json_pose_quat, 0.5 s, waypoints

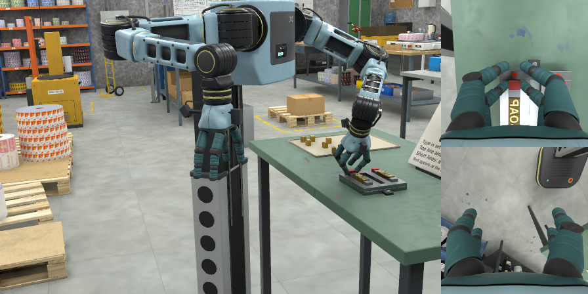R 151 -482 1070, 0 0 -100, 0 100 0, 112, tips 19 -66 131, 19 66 131, -19 66 131, -19 -66 131. L 286 118 908, -27 32 -91, 73 68 3, 15, tips 19 15 131, 19 -15 131, -19 -16 131, -19 16 131. Base. Camera 627 -1361 1369, -46 85 -25, 88 46 -4
{"right": {"position": [0.151, -0.482, 1.070], "rotation": [0.001, 0.000, -1.000, 0.000], "gripper": 0.112, "thumb": [0.019, -0.066, 0.131], "index": [0.019, 0.066, 0.131], "middle": [-0.019, 0.066, 0.131], "ring": [-0.019, -0.066, 0.131]}, "left": {"position": [0.286, 0.118, 0.908], "rotation": [0.192, -0.388, -0.896, -0.098], "gripper": 0.015, "thumb": [0.019, 0.015, 0.131], "index": [0.019, -0.015, 0.131], "middle": [-0.019, -0.016, 0.131], "ring": [-0.019, 0.016, 0.131]}, "base": [0.000, 0.000, 0.000]}

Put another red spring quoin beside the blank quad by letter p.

{"left": {"position": [0.287, 0.119, 0.907], "rotation": [0.196, -0.391, -0.895, -0.086], "index": [0.019, -0.016, 0.131], "middle": [-0.019, -0.004, 0.127], "ring": [-0.019, 0.004, 0.127]}}
